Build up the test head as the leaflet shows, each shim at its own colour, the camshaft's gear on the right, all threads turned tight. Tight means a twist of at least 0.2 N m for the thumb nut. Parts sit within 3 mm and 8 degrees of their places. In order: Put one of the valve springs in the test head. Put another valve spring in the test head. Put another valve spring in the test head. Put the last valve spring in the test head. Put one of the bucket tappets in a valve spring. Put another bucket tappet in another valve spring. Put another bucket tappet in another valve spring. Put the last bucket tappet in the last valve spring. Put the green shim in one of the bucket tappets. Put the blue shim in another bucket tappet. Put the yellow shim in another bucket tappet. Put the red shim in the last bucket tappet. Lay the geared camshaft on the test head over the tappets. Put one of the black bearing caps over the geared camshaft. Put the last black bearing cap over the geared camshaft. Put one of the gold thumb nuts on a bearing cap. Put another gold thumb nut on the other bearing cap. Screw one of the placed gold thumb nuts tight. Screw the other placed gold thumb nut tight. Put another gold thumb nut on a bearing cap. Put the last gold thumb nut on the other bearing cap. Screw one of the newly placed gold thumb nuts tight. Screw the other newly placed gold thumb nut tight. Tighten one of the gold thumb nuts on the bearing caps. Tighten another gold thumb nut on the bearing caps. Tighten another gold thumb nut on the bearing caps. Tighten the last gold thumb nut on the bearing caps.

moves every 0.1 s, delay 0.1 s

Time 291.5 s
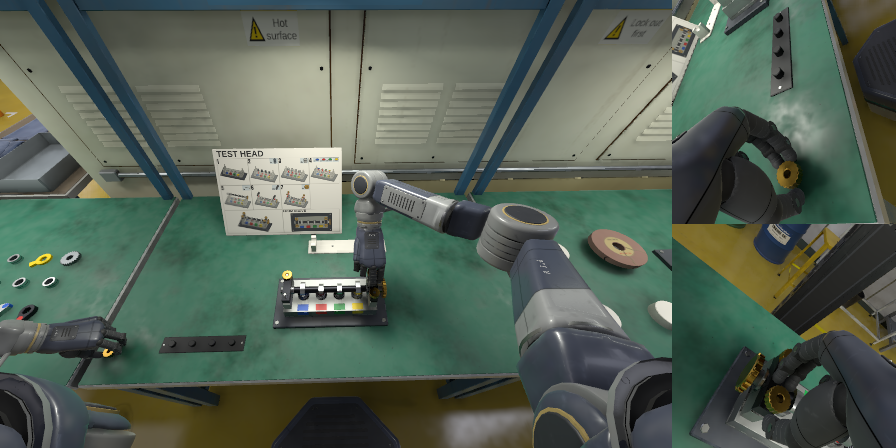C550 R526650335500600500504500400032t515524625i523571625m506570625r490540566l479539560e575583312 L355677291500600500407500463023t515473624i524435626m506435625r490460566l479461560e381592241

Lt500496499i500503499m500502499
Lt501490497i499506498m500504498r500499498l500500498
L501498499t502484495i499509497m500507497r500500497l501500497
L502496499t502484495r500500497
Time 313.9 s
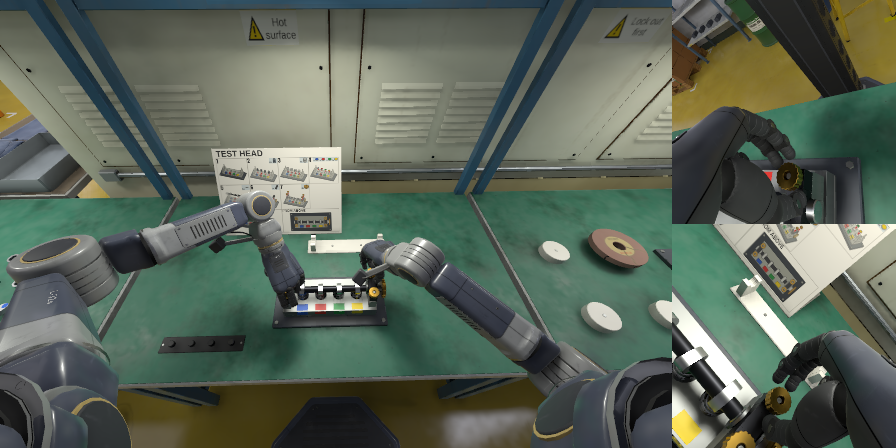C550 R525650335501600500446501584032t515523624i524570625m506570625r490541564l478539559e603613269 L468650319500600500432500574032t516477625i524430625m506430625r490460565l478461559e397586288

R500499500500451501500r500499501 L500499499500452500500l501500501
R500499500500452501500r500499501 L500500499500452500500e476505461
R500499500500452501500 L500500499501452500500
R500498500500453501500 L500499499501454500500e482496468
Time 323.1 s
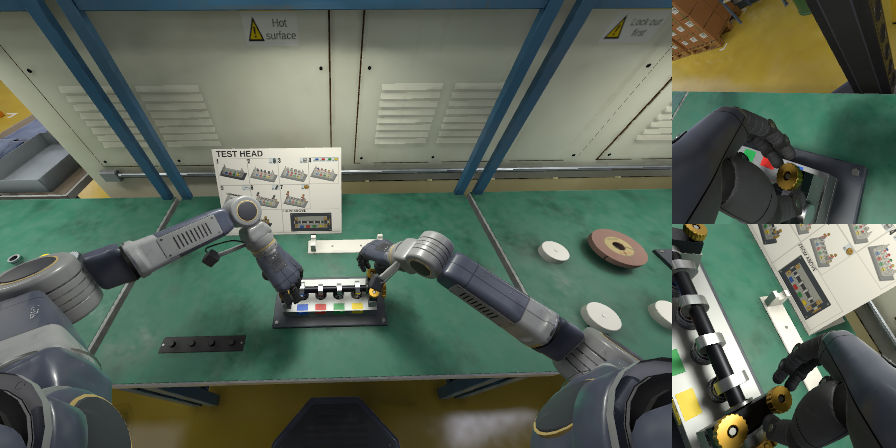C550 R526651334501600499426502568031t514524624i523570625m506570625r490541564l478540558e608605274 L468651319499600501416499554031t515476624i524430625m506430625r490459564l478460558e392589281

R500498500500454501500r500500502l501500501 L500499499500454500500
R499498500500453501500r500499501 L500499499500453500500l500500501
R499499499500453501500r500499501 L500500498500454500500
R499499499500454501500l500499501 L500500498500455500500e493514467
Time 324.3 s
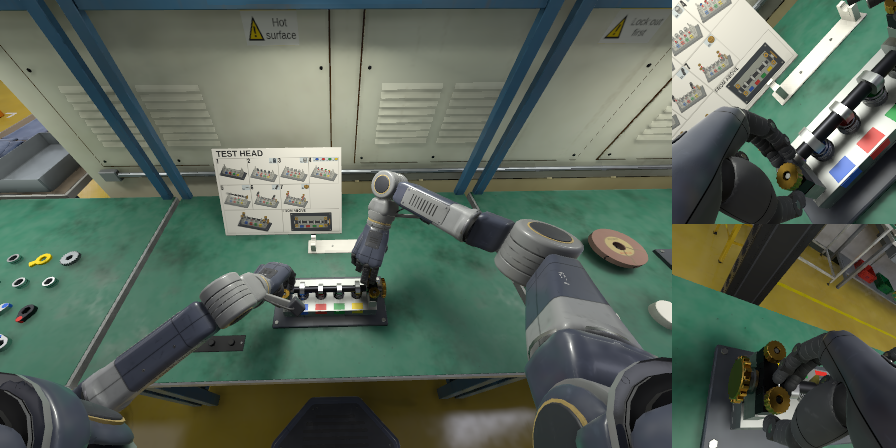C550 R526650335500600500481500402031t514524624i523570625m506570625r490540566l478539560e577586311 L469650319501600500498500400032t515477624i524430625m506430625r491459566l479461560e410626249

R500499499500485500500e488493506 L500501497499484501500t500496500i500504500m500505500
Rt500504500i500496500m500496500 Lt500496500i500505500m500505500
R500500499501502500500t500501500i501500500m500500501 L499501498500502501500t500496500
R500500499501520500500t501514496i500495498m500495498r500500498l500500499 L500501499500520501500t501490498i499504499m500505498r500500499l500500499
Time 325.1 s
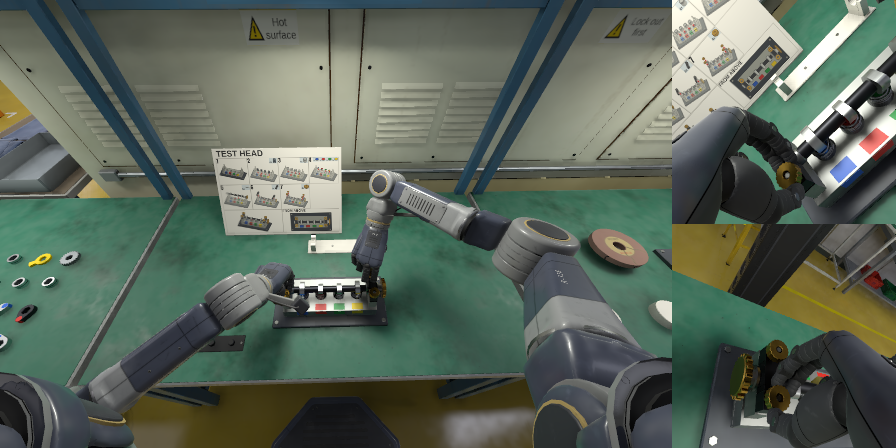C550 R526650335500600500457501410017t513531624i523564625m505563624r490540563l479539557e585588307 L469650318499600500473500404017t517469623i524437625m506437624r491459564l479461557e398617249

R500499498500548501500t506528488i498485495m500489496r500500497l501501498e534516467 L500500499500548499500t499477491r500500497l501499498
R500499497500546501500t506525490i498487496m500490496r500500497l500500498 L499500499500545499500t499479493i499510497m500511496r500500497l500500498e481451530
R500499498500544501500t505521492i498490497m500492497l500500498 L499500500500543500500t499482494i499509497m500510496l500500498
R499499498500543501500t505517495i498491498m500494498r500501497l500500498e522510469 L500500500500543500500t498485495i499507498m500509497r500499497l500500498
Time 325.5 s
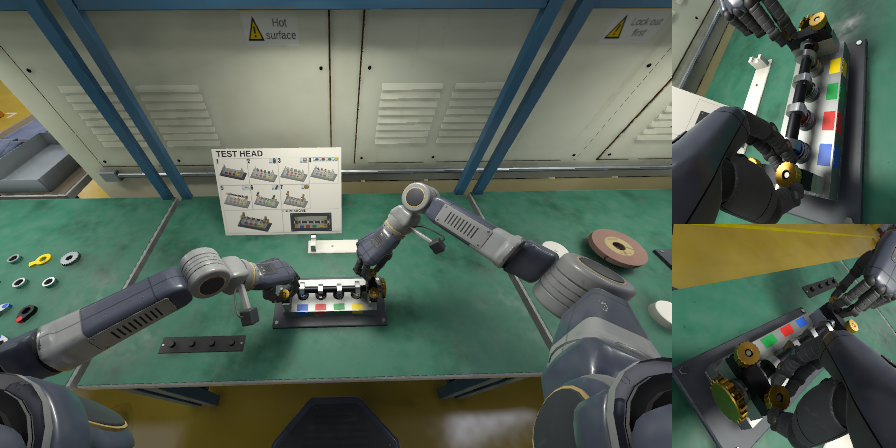C550 R526650335501600500405501469017t513532624i524564625m506563624r490540560l479540554e603597289 L468651318499600500412499452017t517469624i524437625m506436625r490460560l479460554e383590262

R499500498500544500500t504514496i498493498m500495499l500501498 L500500500500544499500t498487496i499506498m500507497l500499498
R499500498500546500500t504513496m500496499e512515468 L500499499500547499500t498488497i499505499r500499498l500499498
R499500498500547500500t504511497i499494498m500497499r499501499l500501499e504524468 L500499499500548499500r500499498
R499500498500547500500t504512497l500501499 L500500500499547500500t499489497i499504499m500507498
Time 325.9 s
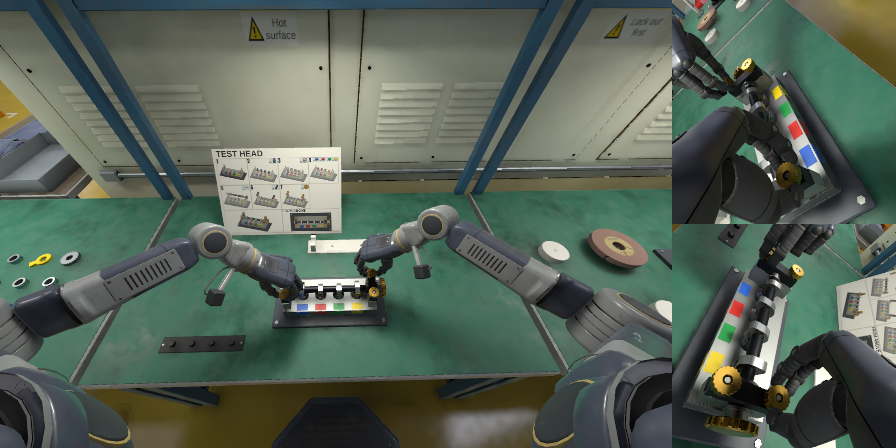C550 R526650335501600499406501534019t514531624i524564625m506564625r490541557l478541552e608603276 L468651319499600501402499517019t515470624i524437625m506436625r490459557l478459552e389588276

R499500498501547500500t504515496i499492498m500495498r500501499 L500500500499547500500t499491497i499503499m500506498r499499499
R499500498501550500500t504518495r500502499 L500500499500550500500t499490497e532492541
R498500499500553500500i498491498 L501500499500553500500t499488497i499504499r500499500
R498499500500555499500 L501500499500554500500t500484495i499506498m499508497e540487539
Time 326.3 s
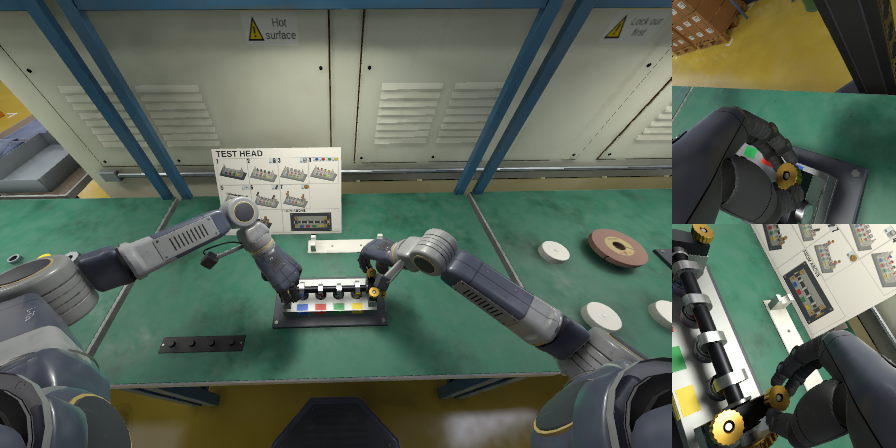C550 R526650335500600499444500583018t514531624i524564625m506564624r490542556l478542551e604612269 L468650319500600500431500572019t515471624i524437625m507436625r490458556l478458551e398586289

R499499500501553499500t504513496i499494498m500496499 L501500499500552500500t500486496i499505499m499507498
R499500499501535499500t502506499i500498500m500499500 L501499499500534500500t500495499i500502500m500502500
R500500499501514499500t501500500i501501500m500501500 L501499499500513500500t499501500i500499500m501499500r499501500
Rt501499500i500503500m500502500 L500500498t499502500i500498500m501497500
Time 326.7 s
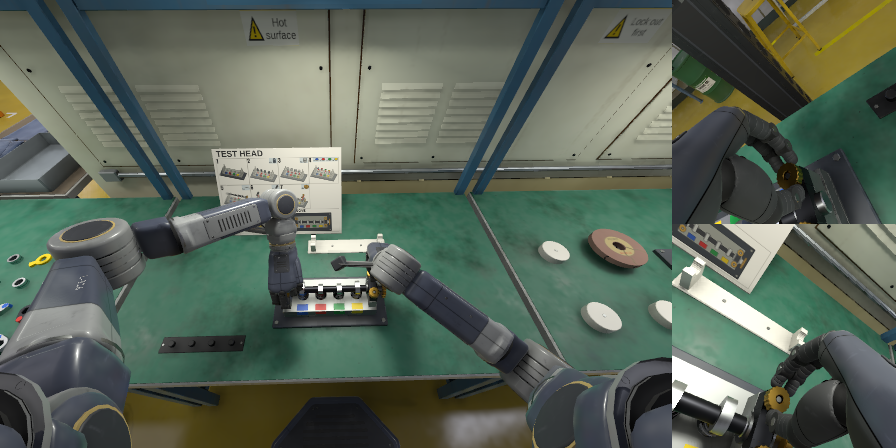C550 R525650334500600500511500599020t513529625i524564625m506564625r490543556l478542551e587625270 L468650319500600500494500600020t517471624i524437625m506437625r490457556l478458551e412582302

R499500499500498500500t501498500i500504500m500504500 L500500498501498500500t498503500i500497500m500496500
R499500500500480500500t501497500i500505500m500505500 L500500499501480500500t499504500i500496500m500496500e487502491
R500500500500458500500i500503500 L500500499500458500500
R501499499500448500500i500501500m500501500 L499500499500448500500i500498500m500498500r500500502l500501501e465512469
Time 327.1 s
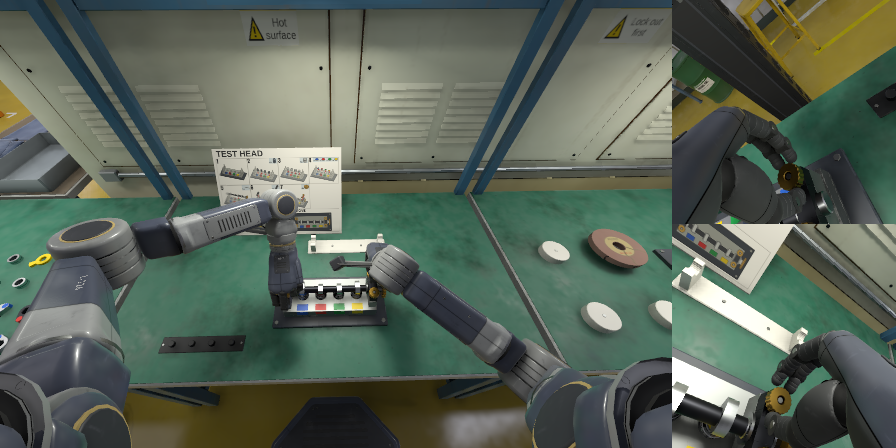C550 R525651335500600500492500600028t514526625i524569625m506568625r490543556l478542551e594621268 L468651319500600500474500597028t516476624i524433625m507432625r489458556l478458551e406584297

R501499497500447500500t500498500r500499501 L500500499500447500500i500498500m500498500r500500504
R501500498500449500500m500501500r500500503l500499501 L500499499500450500500r501501503l501502505e467509462
R501499500500452500500i500501500r500498505l501498505 L500499499500453500500r501501506l501501503
R501499500500453501500t501499500r500499503l500499504 L499499499500454500500i500499500e475506461
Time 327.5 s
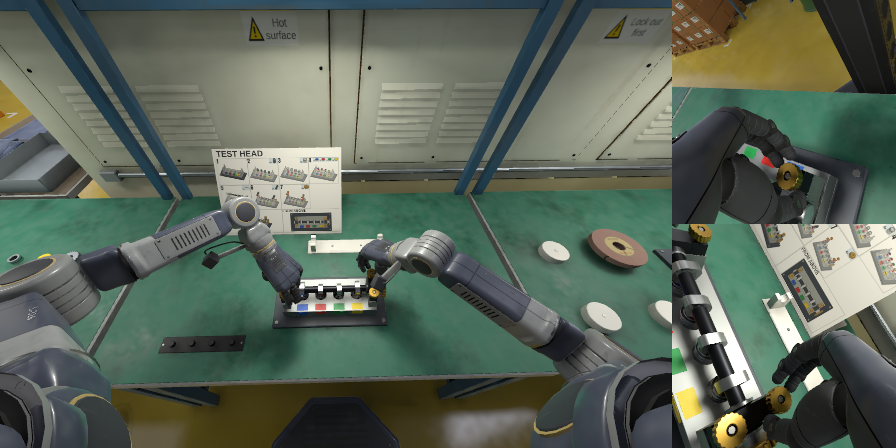C550 R525651334501600499425501566031t514524625i524569625m506569625r490542558l478541552e608605274 L468651319500600500414500551031t515477624i524431625m507430625r490459560l478460554e392588281

R501499500500452501500m500501501r500497504l501498504 L499500499500453500500r500501504l500500502
R500498500500453501500r500498504l501498503 L500500499501453500500r500500502e481500465
R499498500500455501500l501499503 L500500498501455500500r500500502e486503468
R499498500500456501500r500500502 L500499498500457499500l500500502e494515468
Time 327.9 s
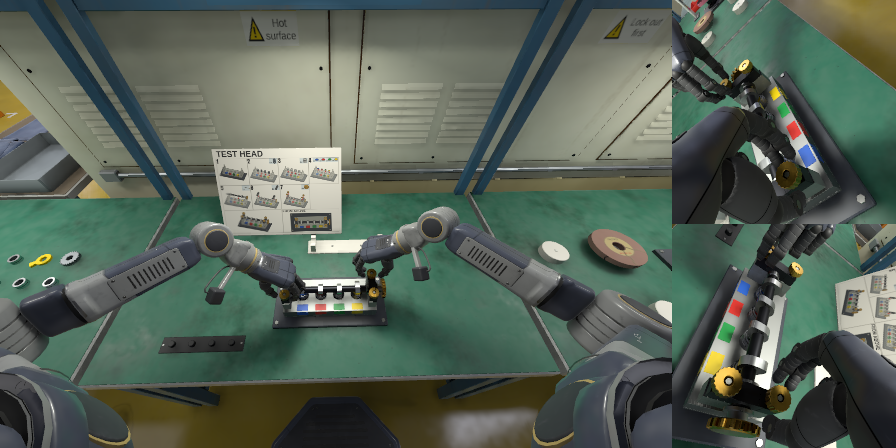C550 R526651335501600500401501510032t515523625i524570625m506571625r490539563l479539557e607598282 L468651319499600500400499493032t515477624i524430625m507430625r490460565l478461556e385589269

R500499499500457501500r500501502 L501499499500457499500e502525471
R500500499500457501500l500500501 L501499499500457500500
R500500499500457500500 L501500499500457500500l501500501
R500499499500454500500 L500500500500454501500
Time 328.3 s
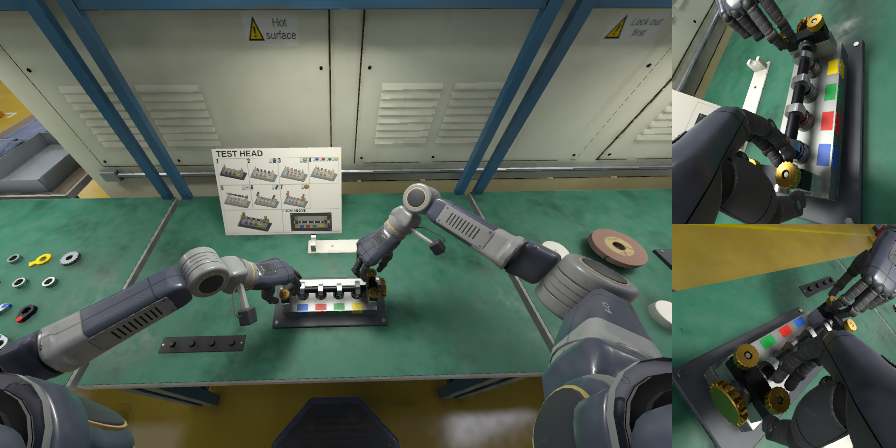C550 R525650335500600500419500441032t515523625i524570625m506571626r490540565l479539559e594593299 L469651318500600499430500429032t515477624i524430625m507430625r490460566l478461558e388603253

R500500499501450500500e461483531 L499499501501449501500
R500500499501447500500 L499499501501446501500l500500501
R501499499500447500500t500503500i500498500m500497500 L499499500500447501500t500498500i500502500m500502500
R501499499500464499500t500506500i500496500m500494500e472487515 L500500498500463501500t500495500i500504500m500505500
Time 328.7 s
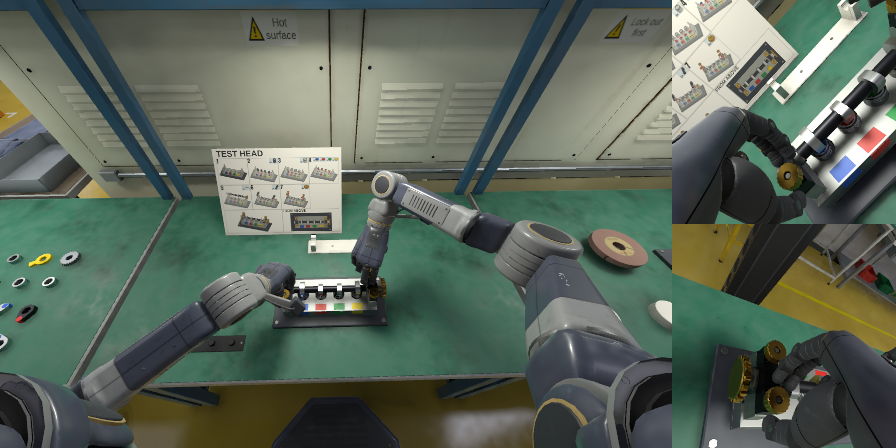C550 R525650335500600500481500402032t515523625i524570625m506571626r490540566l479538559e577586310 L469650319501600500498500400032t515477624i524430625m507430625r490460566l479461559e409625249

R500500500500485499500i500496500 L500502498500484501500i500504500
R500500499t500504500i500496500m500496500 Lt499496500i500505500m500505500
R500500499500502500500t500507498m500496498l500501500 L499501498499502501500t500499500i500501500m500501500
R501500499501520500500t502518494i499493498m500492496r500500497l500501498 L500500499500519501500t501487496i499505498m499505497r500500498l500500498
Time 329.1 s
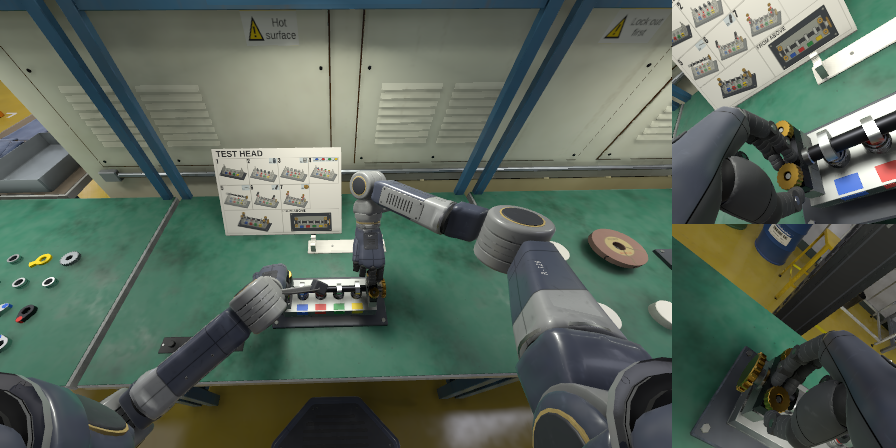C550 R525650335500600500504499400022t515528625i524565625m506565626r490540566l479539559e574584312 L468650319500600501521500402022t515473624i524435625m507435625r490460566l479461560e414628250

R501500499501541500500t502521493i498492497m500491496l501500497 L500500499500541501500t502474490i498511496m499512494r500500497
R501499498500551500500i498492497r500500497l501501497e538516478 L499500498500552500500t503468487i498514495m499514494l501500497
R500499498500553501500t504521492i498491497m499490496r500500497l501501498 L499500498500553500500t502467485i498514495m499515493r500500497
R500499498500551501500t505523492i499490497m499489496r500500497l500500498e539516469 L500500499500551500500t501469486r500500497l501499498e458443519
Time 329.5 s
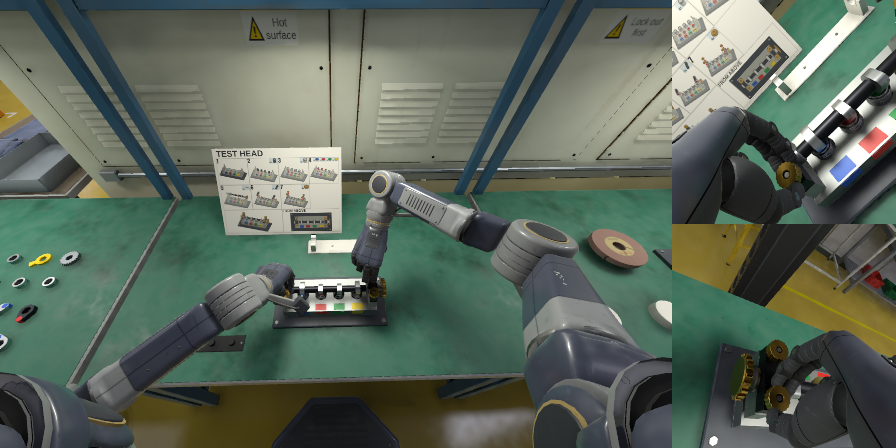C550 R526650335501600500448501414019t514531624i523564625m507564625r490540562l479540556e589591303 L469651318499600500463500407017t518469623i524437624m506436624r491460563l479461557e392610251

R500499498500548501500m499490496r500500497l500500498 L500500499499547499500t500472488m500515494l500500498
R500499498500546500500t504522492r500500497l500500498e530513467 L499499500500545499500t499475490i498512496m501513495r499500497l500500498e482451531
R500499498500544500500t504520493i498491498m500492497l500501498 L499499500500543499500t498477491i498511497m501512495l500500498
R500499498500543501500t503519494i498492498r500501498l500501498 L500499500500542500500t498480492i498509497m501511496r500499497l500499498
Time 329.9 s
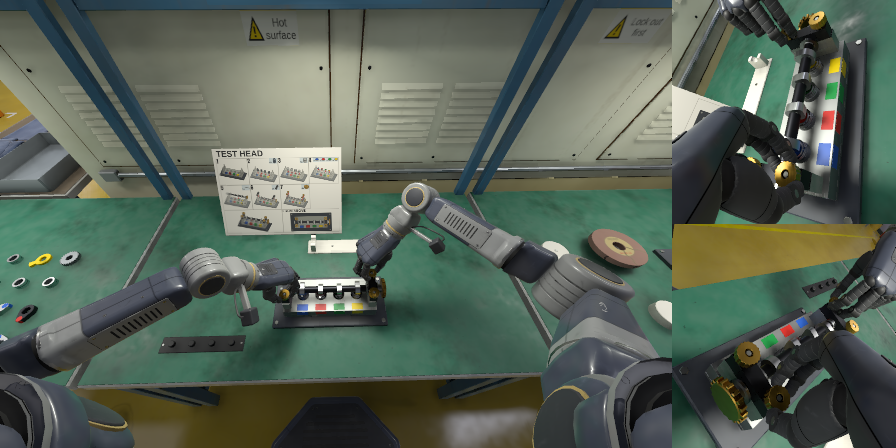C550 R526650335501600500408501461018t514531624i524564625m505563624r490540559l479540554e600595293 L468651318499600500416499446016t518468623i524437624m505436624r490460560l479460555e384593260

R499499498500544501500t503517494m500493497e519510468 L500499500500544500500t497483494i498508498m500509497l500499498
R499500498500546500500t503516495i499492498r500501499l500501499e511518467 L501499500500547499500t497485495i499507498m500508497r500499498l500499498
R499500498501548500500t503515496i499493498m500494498r499501499l500501499 L501499500500548499500t497486495i499506498
R499499498501548500500e497525473 L501499500500548500500r499499499l500499499
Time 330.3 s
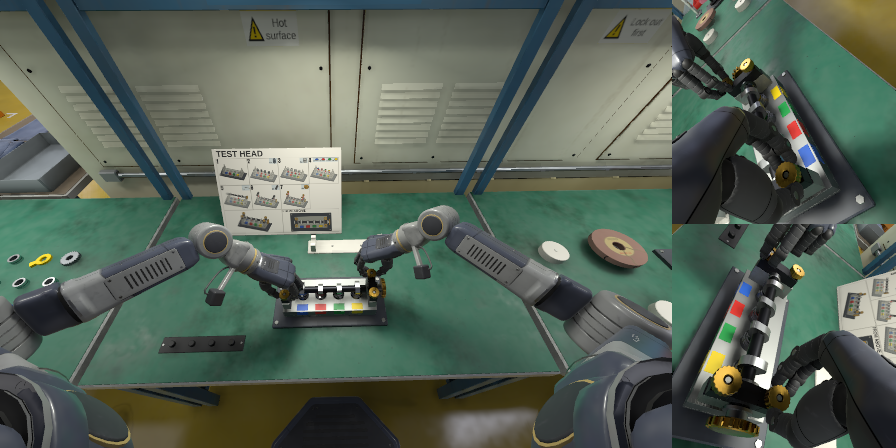C550 R526651335501600499403501525018t514531624i523565625m506563624r490541557l478541552e608601279 L468651318499600500400499508018t516469624i523437625m506436625r490459557l478459552e387588273

R499499498500548500500i499494498r500501499 L501500500500549500500t498485495
R499500499500551500500t503515495m500495498r500502499 L501499500500552500500t499482494i499507498m500509497r500498499e534491543
R499499500501554500500t503514496 L501499499500554500500t499479492i499508497m500510496
R499499500501556500500t503513496i499495498 L501500499500555501500t499478492i499509497m500511496e541487539
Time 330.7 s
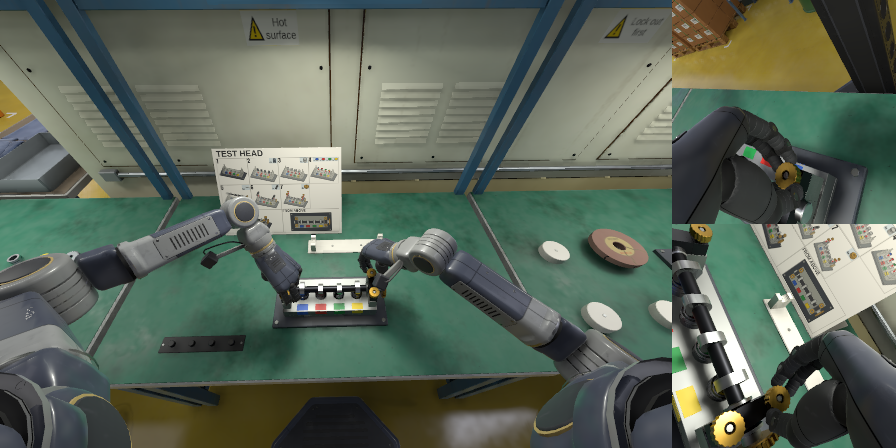C550 R526650335500600499454501589019t514530624i523564625m506563625r490543556l478542551e599618268 L468651319500600500440500580018t516470623i524437624m506436625r490457556l478458551e402585294

R499499500501553500500t503511497i499496499m500496499 L502499499500552501500t499481494i499508498m500510497
R500499499501533499500t501504499i500499500m500499500 L501499498500532501500t500494498i499502499m500503499
R500499499t501500500i500501500m500501500 L501499498500511500500t500501500i500499500m500499500
Rt501499500i500503500m500502500 Lt499502500i500497500m500497500
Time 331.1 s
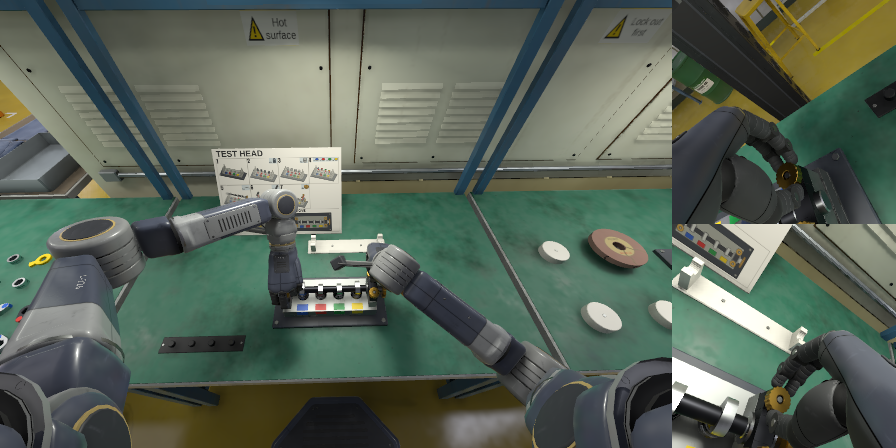C550 R525650334500600500512500599020t513529624i523564625m506564625r490543556l478542551e586625269 L468651318500600500494500600019t516471624i524437624m506436625r490457556l478458551e412582302

Rt501498500i500504500m500504500 Lt499502500i500496500m500496500
Rt501497500i500504500m500504500 Lt499502500m500496500
Ri500501500
Rt500498500i500501500m500502500r500499501l500499501
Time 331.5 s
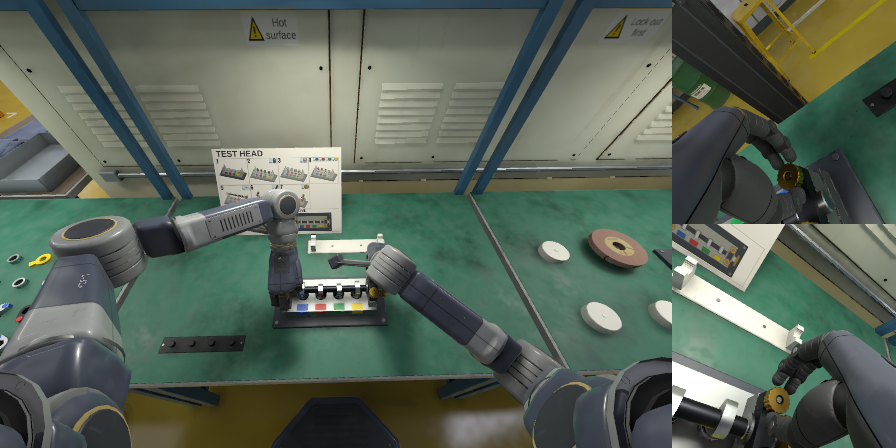C550 R525650335500600500512500599028t514525624i523568625m506568625r490543556l478542551e586625269 L468651319500600500494500600027t516474624i524433624m506432625r490457556l478458551e412582302

R500500499500492500500t500498500r500498504l500500503 L500500499500492501500e496499498
R500500499500471500500t501499500i500501501m500501500l501498505 L500500499500471500500
R500499499500453500500t501499500i500501501m501501500r500497504l500499503e541476493 L499500499501453500500e467510473
R501499498500447500500r500499505l501498503 L499499498500447500500t500501500i500499501r500500503l501502502
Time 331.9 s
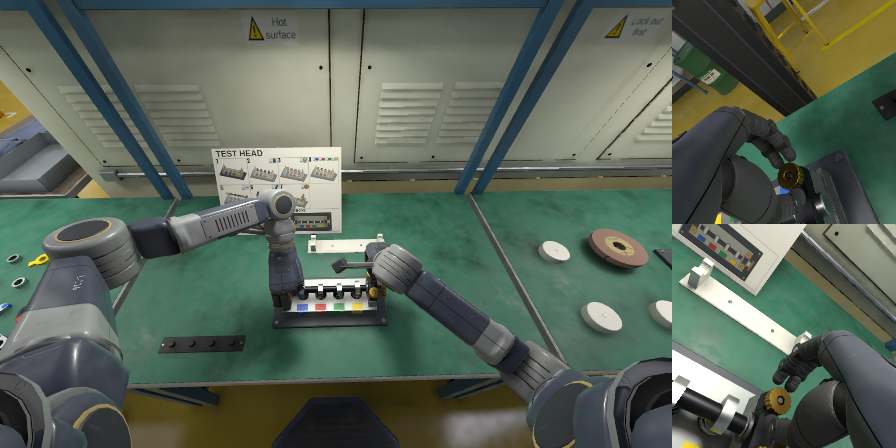C550 R525650335501600500483501599031t514524624i523569625m506569625r490541560l478540555e595620267 L468651318500600500466500594027t516474624i524433624m506431625r490457556l478458551e404584296

R501499498500447501500l501498503 L499499499500448500500t499502500i500498501m500499500r500502506l500501503e465511462
R500499499500449501500r500501503l501499503 L500500500500450500500r500501503l500502506
R500499500500452501500r500500502 L500500499500452500500i500498500r500503504e472507460
R500499500499452501500r500500502e504475526 L500500499500452499500r500502504l500500503
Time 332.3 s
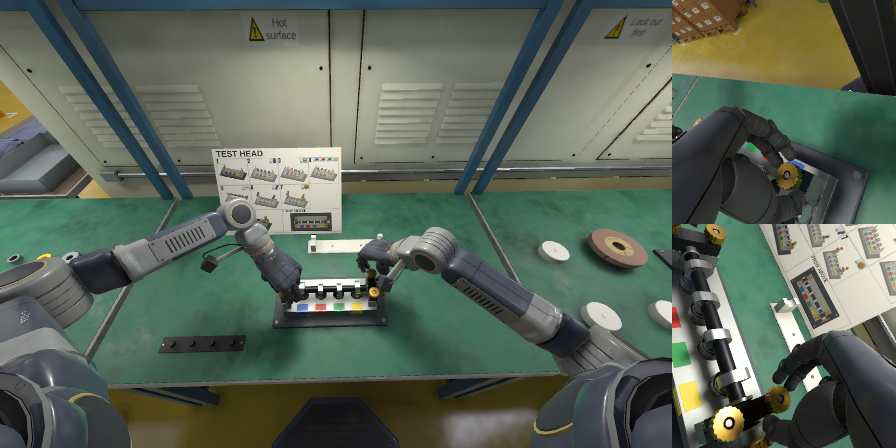C550 R525651335501600500419501559031t515523624i523570626m507570625r490540564l479539558e609604275 L468651319499600500410499544030t515476624i524431625m506430625r490458560l478460556e391588279

R500498500500452501500i500501500l500500501 L500499499501452500500l501500502
R499498499500453501500 L500499498501454500500r500500502
R499499499500456501500 L500499498500456500500r500500502e490509469
R499499499500457501500 L500500499500457499500l500500501e498519471
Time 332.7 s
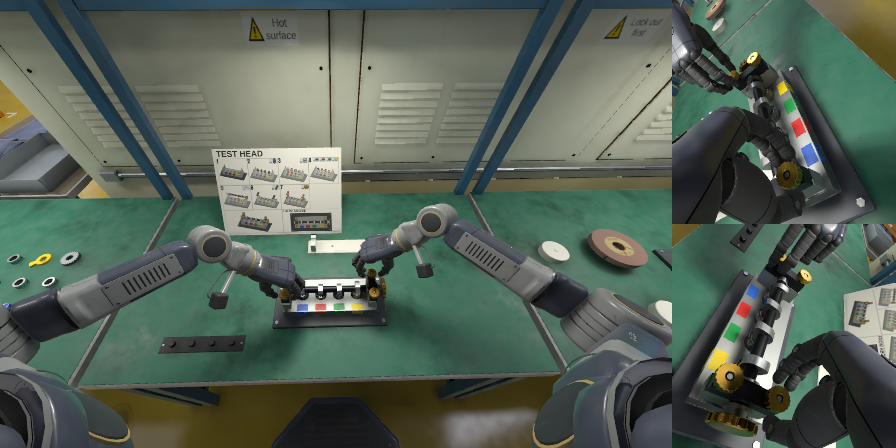C550 R526650335501600500400501493032t515523624i523571626m507570625r490540566l479539559e604598287 L468651319499600500403499476031t515476624i524430625m506430625r490460565l479461559e384590264

R500499499500457501500 L501500499500458499500r500499501
R500499500500458500500e472485534 L501499499500458500500
R500500499500456500500 L500500499500456501500e525549476
R500500499500452500500 L500500500500452501500
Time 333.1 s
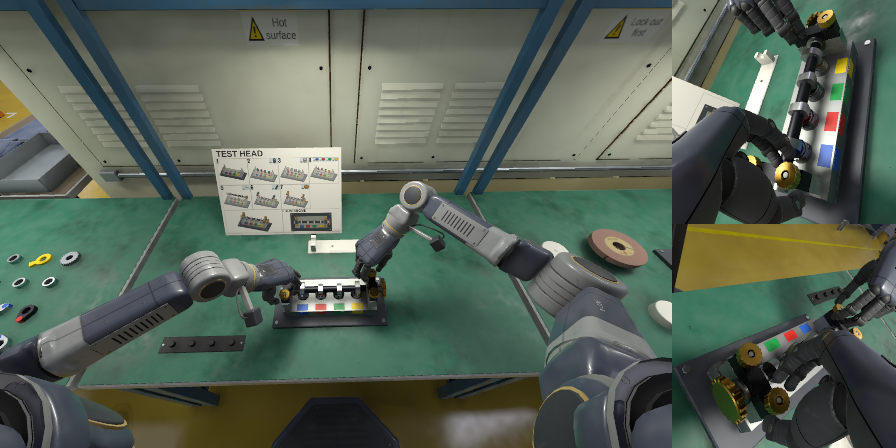C550 R525650335500600500419500441032t515523624i523571626m507570625r490540566l479539559e596594297 L469651318500600500430500429031t515476624i524430625m506430625r490460566l479461559e386599255

R500500499501449500500 L499499501501448501500
R501500499501447500500e459482526 L499499501501445501500
R501500499500454500500t500505500i500494500m500496500 L499500499500452501500t500495500i500506500m500504500
R500499500500474500500 L500501498499473501500t500491500i500509500
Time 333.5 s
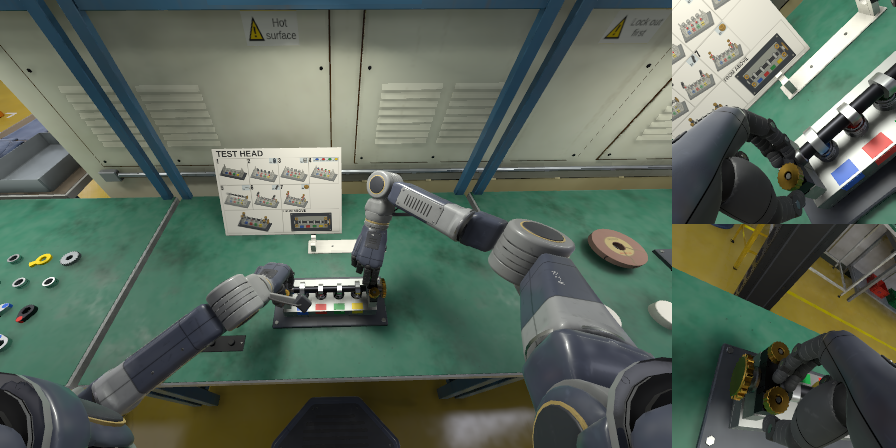C550 R525650335500600500481500402032t515523624i523571626m507570625r490540566l479539559e579587309 L469650319501600501498501400031t515476624i524430625m506430625r490460566l479461559e406623249

Ri500494499m500496500 Lt500497500i500504500m500504500
Rt500504500i500494499m500496500 L499501498t500502500i500504500m500504500
R501500498500509500500t500504500i500499500m500496500 L499501499500509501500i499500500m500504500
R501500499500530500500t500503500i500498500m500499500e520508491 L500501499500531500500t500498500i499502500m500501500
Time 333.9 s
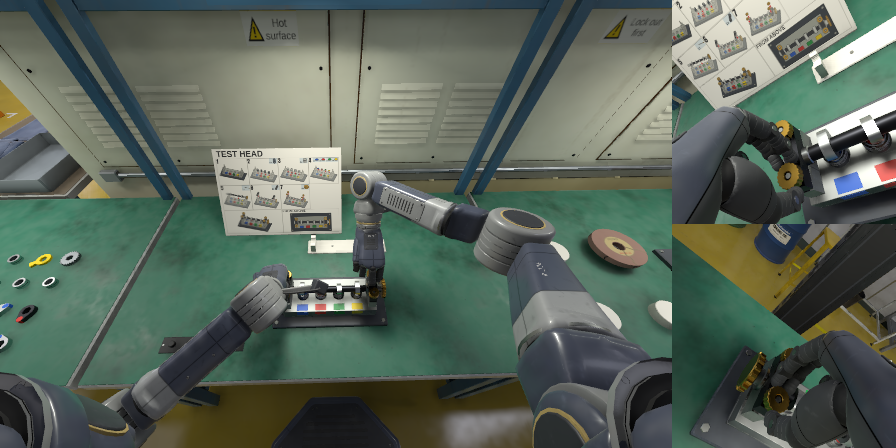C550 R525650335500600500504500400022t515528624i524565625m507565625r490540566l479539559e574585312 L468651319500600500522500402023t515473624i524436625m506435625r490460566l479461559e415628249

R500500499500547500500t502519494i499491497m499492497r500500498l500501499 L500501498500548500500t501483495i498508497m500506497r500500498l500500499
R500500499500553500500t506533486i498483494m499485493r500500497l501500497e539516475 L500500497500553500500t503468488i498515494m500512494r500500497l500500497
R501499498500553500500t507537482i497481492m499483491r500500497l501501497 L500500498500552500500t504461482i497520492m499517492l501500497
R501499498500549500500t508537482i496480492m499483492r500500497e536516469 L500499498500548499500t504463483m499517492r500500497
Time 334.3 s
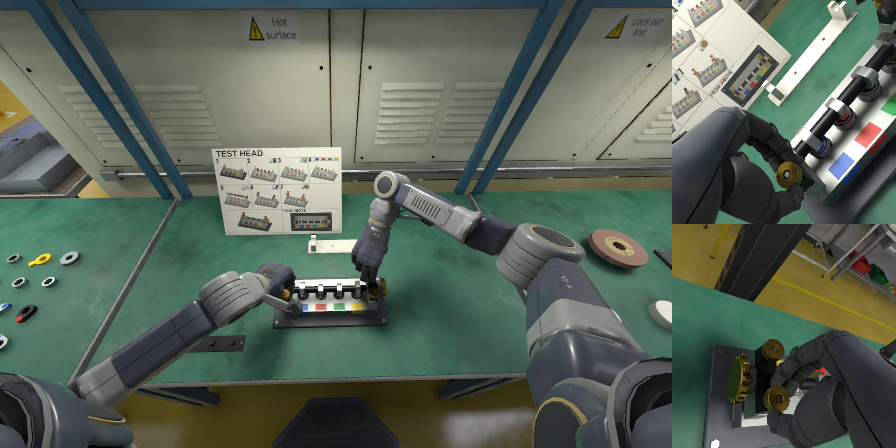C550 R526651335501600500440500420017t512531624i525563625m506562624r490540564l479539557e591592301 L468651318499600500454499411018t516470623i523437625m506437624r490460564l478460557e390607252

R500499498500545501500t509535484m499484493r500500497l501500498 L500499498500545499500i497521492r500500497l501499498
R500498498500543501500t510534485i497481493r500500497l500500498e527513468 L500499499500542500500m500517492l500500498e488456532
R500499498500541500500t510532486i497482494m500486494r500500497l500500498 L500499499500541500500i498522491r500500497l500500498
R500499499501541500500t511526490i497486496m500488495r500500497l500500498 L500499499500542499500t503466485i498521492l500500498
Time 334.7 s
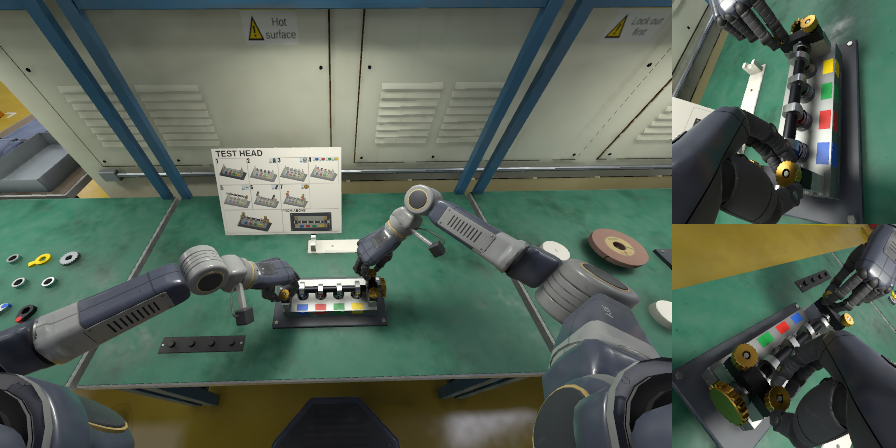C550 R525650335500600499403500474016t509532623i525562625m506563625r490540560l479540555e603598288 L468651318499600500410499457017t516469624i523437625m505438624r491460560l479460555e383588264

R500499499501544500500t514523492i497489496m500490496l500501498 L501499499500544499500t502471488i497518494m501514494r500499497l500499498
R500500499500547500500t515519494i497490497m499491497r500501498l500501498e508520467 L501498499500547500500t501472489i496516494m501513494l500499498
R500500499500548500500t516517495i497491497m499492497 L501499499500548500500t500480493i496512496m501509496r499499498l500499498
R500500500500549500500t515515496i497492498l500501499e493526475 L501499499500548500500t500481493i497512496r499499498
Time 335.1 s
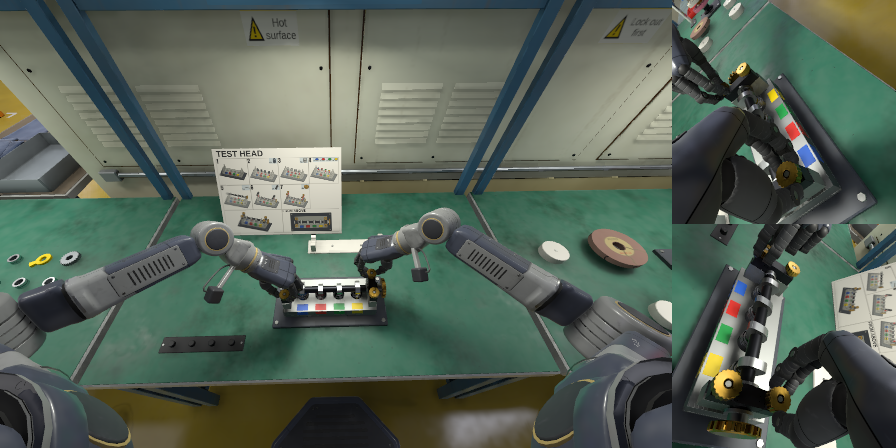C550 R525651335501600500405501530017t507531623i525562625m507564625r490540558l479540552e608603277 L468651319500600500401499514017t516470624i525438625m506437624r491459558l479459552e387588274

R499500497500550500500t514513497i498490497m500494498r499501499l500501499 L500499498500549500500t499478492i497513495m500509496l500499499
R498499496500552500500t513516495i498488496m500497499 L499499497500553500500t496474490i498516494m500510496r500498499e535489543
R498499497500555500500t513519494r500501499 L498499496500555501500t497469487i498520492m500510495
R498499498500556499500i497488496m500495498r500502499 L497499496500556501500t497468486i497521492m500509496e540486537
